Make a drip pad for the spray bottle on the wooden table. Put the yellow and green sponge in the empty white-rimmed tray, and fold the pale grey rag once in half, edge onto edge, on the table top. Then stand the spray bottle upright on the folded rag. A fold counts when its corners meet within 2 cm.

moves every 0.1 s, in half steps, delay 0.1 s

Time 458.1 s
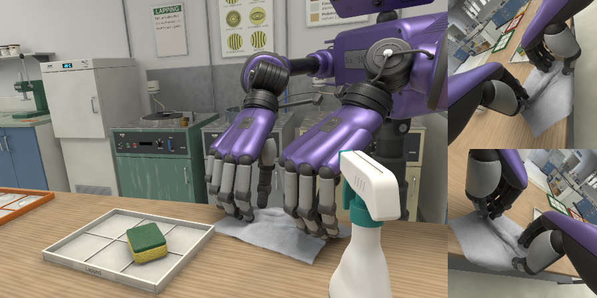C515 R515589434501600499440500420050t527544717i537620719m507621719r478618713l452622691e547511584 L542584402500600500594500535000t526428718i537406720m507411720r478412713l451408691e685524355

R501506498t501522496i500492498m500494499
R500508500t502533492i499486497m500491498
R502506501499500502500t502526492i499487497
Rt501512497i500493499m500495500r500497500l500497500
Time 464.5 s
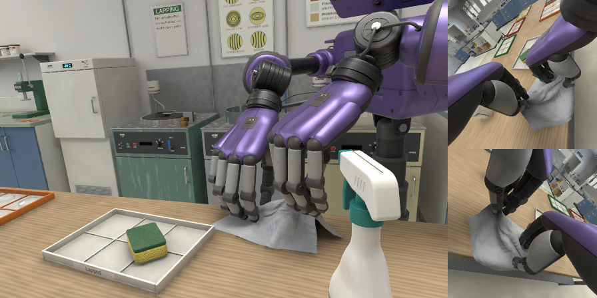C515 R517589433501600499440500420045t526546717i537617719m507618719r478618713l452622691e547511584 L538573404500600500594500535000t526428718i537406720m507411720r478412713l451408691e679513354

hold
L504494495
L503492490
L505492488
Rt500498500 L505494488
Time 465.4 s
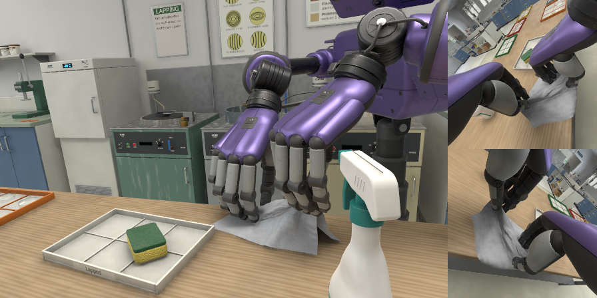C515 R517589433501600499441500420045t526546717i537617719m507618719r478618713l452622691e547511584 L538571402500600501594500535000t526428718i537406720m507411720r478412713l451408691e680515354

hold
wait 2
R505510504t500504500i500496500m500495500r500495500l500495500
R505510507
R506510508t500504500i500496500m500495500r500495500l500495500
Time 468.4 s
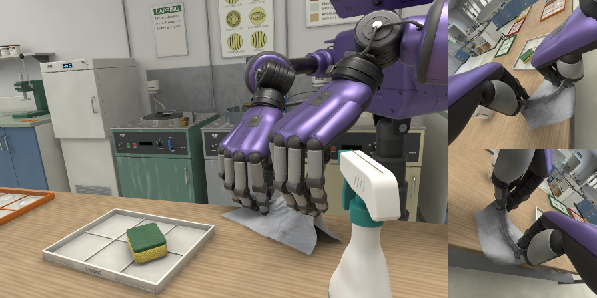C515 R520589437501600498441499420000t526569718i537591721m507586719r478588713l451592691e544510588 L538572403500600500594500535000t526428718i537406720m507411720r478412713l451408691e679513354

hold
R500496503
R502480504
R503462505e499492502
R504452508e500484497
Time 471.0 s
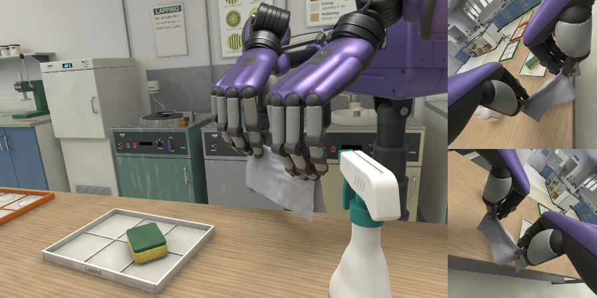C515 R519552440501600498441499420000t526570718i537592721m507586719r478588713l451592691e547507588 L538553403500600501594500535000t526428718i537406720m507411720r478412713l451408691e680492354

R504472498e525506482 L511470493497500500500e486368504
R504486501e521514484 L511484493e485380506
L511496496500498500500
hold
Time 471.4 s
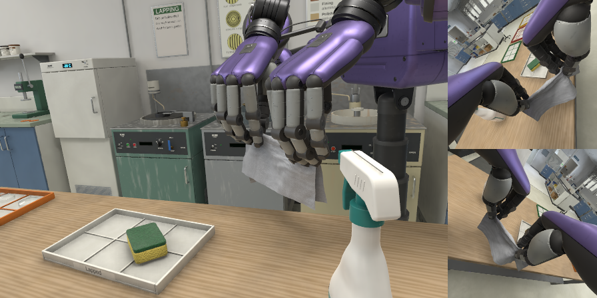C515 R519546440501600498441499419000t526570718i537592721m507586719r478588713l452592691e551508586 L538547403500600499594500535000t526428718i537406720m507411720r478412713l451408691e680481354

hold
R504496501
hold
hold
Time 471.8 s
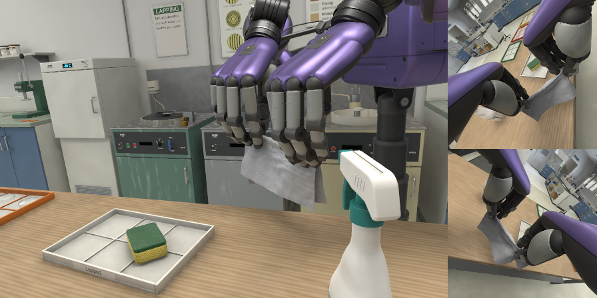C515 R519547441501600498441499420000t526570718i537592721m507586719r478588713l452592691e552509585 L538547403500600500593500536000t526428718i537406720m507411720r478412713l451408691e680481354

hold
hold
hold
hold
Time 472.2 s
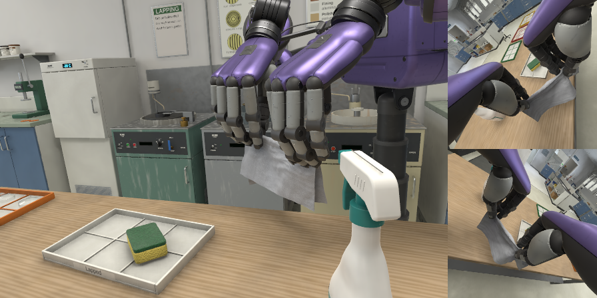C515 R519547440501600498441499420000t526570718i537592721m507586719r478588713l452592691e552509585 L538547403500600500593500536000t526428718i537406720m507411720r478412713l451408691e680481354

hold
hold
hold
hold
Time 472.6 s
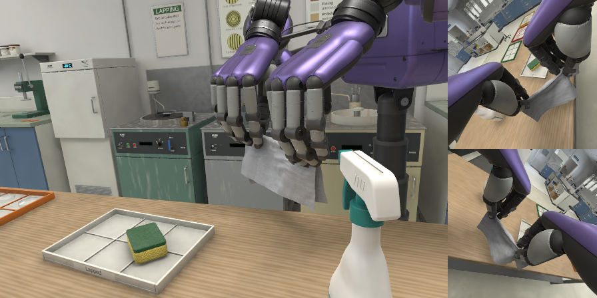C515 R519547440501600498441499420000t526570718i537592721m507586719r478588713l452592691e552509585 L538547403500600500593500536000t526428718i537406720m507411720r478412713l451408691e680481354

hold
hold
hold
hold
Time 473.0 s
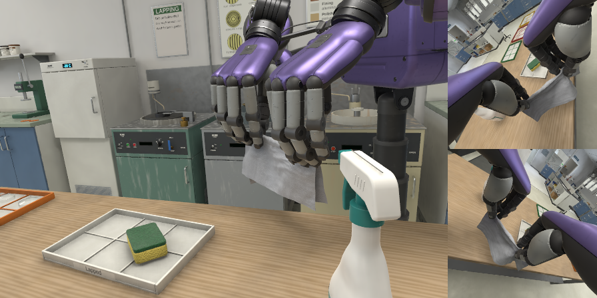C515 R519547440501600498441499420000t526570718i537592721m507586719r478588713l452592691e552509585 L538547403500600500593500536000t526428718i537406720m507411720r478412713l451408691e680481354

hold
hold
hold
hold
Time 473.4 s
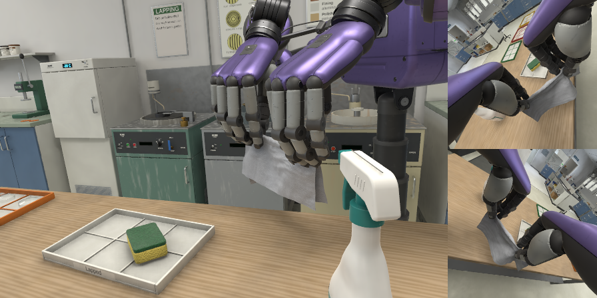C515 R519547440501600498441499420000t526570718i537592721m507586719r478588713l452592691e552509585 L538547403500600500593500536000t526428718i537406720m507411720r478412713l451408691e680481354

hold
hold
hold
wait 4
Re495486503
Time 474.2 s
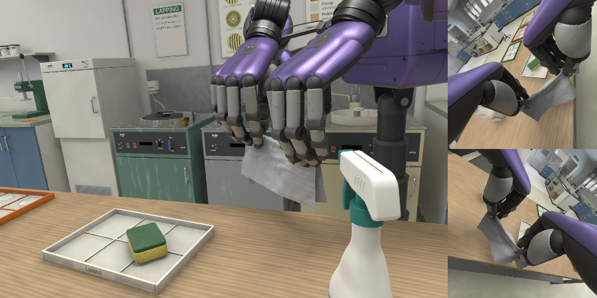C515 R519547440501600498441499420000t526570718i537592721m507586719r478588713l452592691e552509585 L538547403500600500593500536000t526428718i537406720m507411720r478412713l451408691e680481354

Re486464507
Re484454510
Re487458510
Re488462511
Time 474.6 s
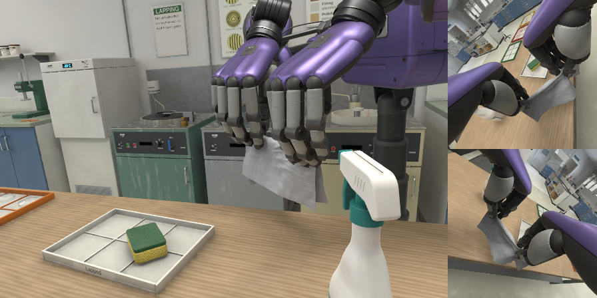C515 R519547440500600498441499420000t526570718i537592721m507586719r478588713l452592691e549502587 L538547403500600500593500536000t526428718i537406720m507411720r478412713l451408691e680481354

Re490460510
Re491456508
Re493456505
R500496500497498500500e495462503 L512498492499500502500
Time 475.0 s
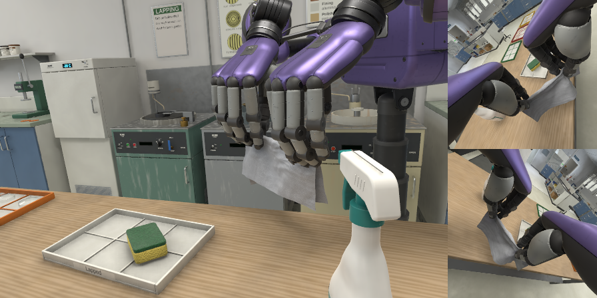C515 R519547440500600498441499420000t526570718i537592721m507586719r478588713l452592691e546492590 L538547403500600500593500536000t526428718i537406720m507411720r478412713l451408691e680481354

R499498489493496505500e496478507 L511502486493498505500
R495504478487494510500e494492508 L514508480488494511500
R493510468483492514500e494510511 L515510476484492516500
R490514465480490517500 L516516477482492516500
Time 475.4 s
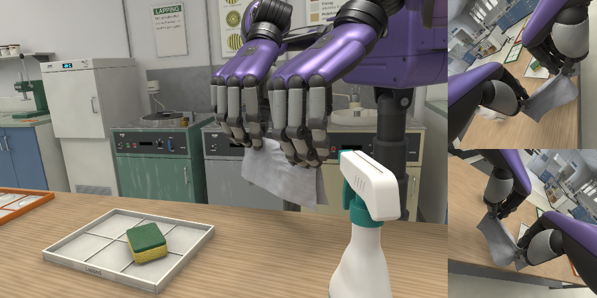C515 R518548437496600494443493418000t526570718i537592721m507586719r478588713l452592691e545484592 L537548401496600495593506537000t526428718i537406720m507411720r478412713l451408691e681490354

R489512463478488518500 L515516476480492517500
R490514465478490518500 L516516477479492516500
R491516464478490518500 L515518479480492515500
R495516459478488518500 L509518479480492515500
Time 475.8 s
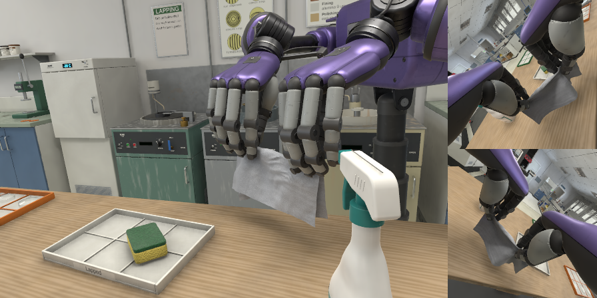C515 R513551427483596478453473416000t526570718i537592721m507586719r478588713l452592691e543492595 L538551394481596479586527543000t526428718i537406720m507411719r478412713l451408691e686515358

R489518463478490518500 L507518479480492515500
R488518464476490519500 L509518479480492515500e482466493
R491518464476488519500 L511518478480490515500e478484495
R492520462478488518500 L510520475480490515500e477498497
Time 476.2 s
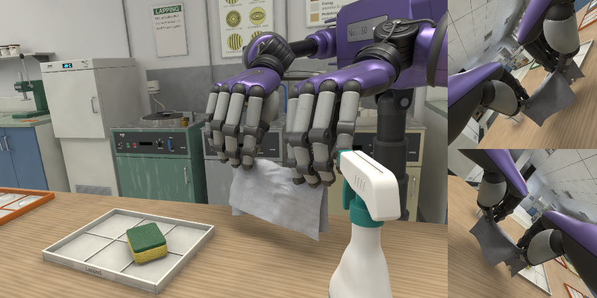C515 R510555418473589463465455418000t526570718i537592721m507586719r478588713l452592691e544502595 L538554388471588463578544545000t526428717i537406720m507411719r478412713l451408691e688516358

R489522460478490518500 L510522472480490515500e474508500
R486526460478492518500e528580482 L510524469481490513500e479530503
R489530457479490516500e536578475 L507526470484492513500e487556513
R489532457480490515500e546586466 L507532470488492511500e493578521
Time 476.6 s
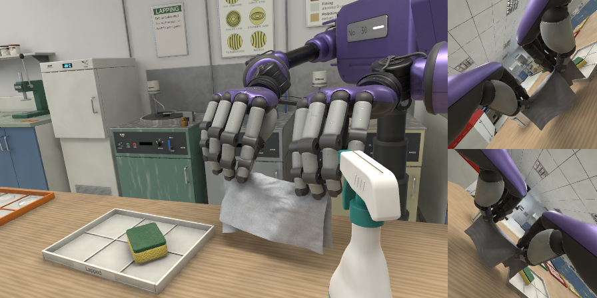C515 R506559409466580450476442422000t526570718i537592721m507586719r478588713l452592691e547512593 L538558383464578449569559543000t526428717i537406720m507411719r478412713l451408691e687514358

R488532461481494513500e553586461 L506534471490492510500e495586525
R491528470485496511500e552570462 L505532475491494508500
R499516486 L506518487
L507504495
